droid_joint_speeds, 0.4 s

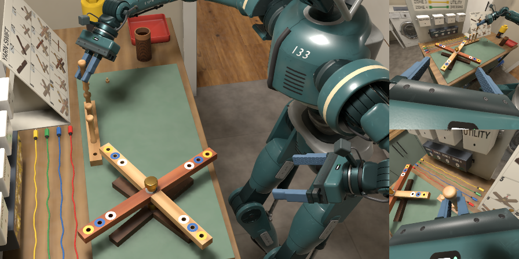R joints 62 65 -55 99 -95 48 -7, 589 -281 217, 66 45 -60, 57 -82 0, 14. L joints -41 51 79 132 125 -74 142, 297 346 330, 64 -66 -39, -75 -66 -12, 110. Torso joints 437. Base. Camera 770 1023 1221, -27 -68 -69, -93 37 0

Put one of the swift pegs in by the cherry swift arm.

[0.15, -0.57, -0.15, 0.03, -0.70, 0.15, 0.71, 1.00, 0.00, 0.00, 0.00, 0.00, 0.00, 0.00, 0.00, 0.00, 0.001, 0.000, 0.000, 0.000]
